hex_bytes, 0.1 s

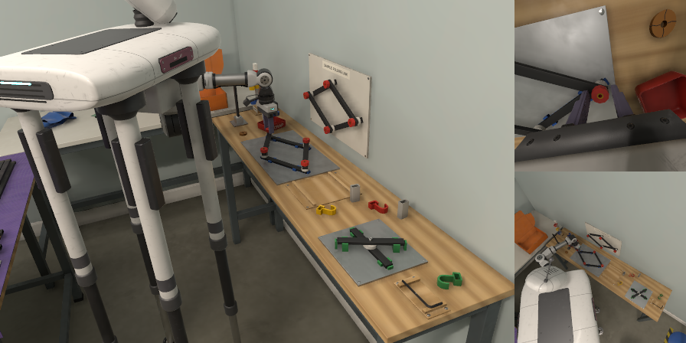R -7 673 1661, 1 100 0, -38 1 93, 39. Base. Camera 723, -4 47 88, 100 9 0

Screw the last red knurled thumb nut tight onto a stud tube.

8008008007FF80655FA4B800800800
